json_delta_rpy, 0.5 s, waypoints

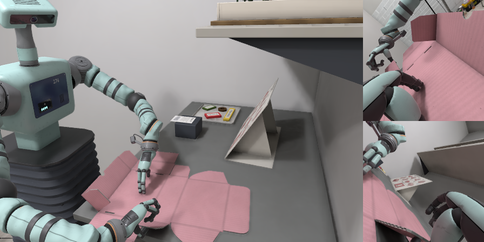R 599 -272 47, 36 58 -73, 38 63 68, 29, tips 13 11 91, 13 67 91, 5 37 63. L 486 -72 13, 1 -3 -100, -15 99 -3, 81, tips 13 7 102, 18 -89 104, 3 -90 105. Base. Camera 842 -782 578, -26 88 -39, 96 27 -3

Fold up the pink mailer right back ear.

{"right": {"position": {"x": 1.1, "y": 53.6, "z": 23.3}, "rotation": {"roll": -1.0, "pitch": 1.3, "yaw": 0.0}, "grip": 0.35, "thumb": {"thumb_x": 1.0, "thumb_y": 1.0, "thumb_z": 0.0}, "index": {"index_x": 0.0, "index_y": 0.1, "index_z": 0.0}, "middle": {"middle_x": 0.0, "middle_y": 0.0, "middle_z": -0.7}}, "left": {"position": {"x": 0.1, "y": 2.1, "z": -11.2}, "rotation": {"roll": 1.3, "pitch": 0.6, "yaw": 0.2}, "grip": 0.99, "thumb": {"thumb_x": 1.9, "thumb_y": -0.9, "thumb_z": 1.0}, "middle": {"middle_x": -1.0, "middle_y": 6.1, "middle_z": 2.5}}, "base": {"forward": -0.1, "left": 0.1, "turn_left": 0.0}}
